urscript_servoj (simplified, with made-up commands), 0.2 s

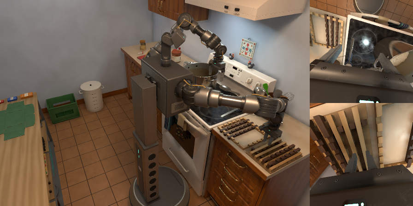R joints 98 56 -121 82 -66 8 118, 519 -513 995, 0 1 -100, 2 100 1, 27. L joints 142 -8 -125 96 -40 47 -160, 457 -31 1271, 0 0 -100, 0 100 0, 110. Torso joints 867. Base. Camera -607 -1103 2000, 39 74 -55, 88 -47 -1
right: servoj([1.7075, 0.9791, -2.1100, 1.4288, -1.1541, 0.1376, 2.0519])
right: rq_move(193)
left: servoj([2.4785, -0.1466, -2.1806, 1.6809, -0.6920, 0.8127, -2.7937])
left: rq_move(0)
set_torso([0.867])
set_base([0.000, 0.000, 0.0000])

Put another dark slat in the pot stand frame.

right: servoj([1.6957, 0.9932, -2.1379, 1.2220, -1.1523, 0.2164, 1.8505])
left: servoj([2.4775, -0.1488, -2.1820, 1.6770, -0.6920, 0.8147, -2.7953])
set_base([0.000, 0.000, -0.0002])
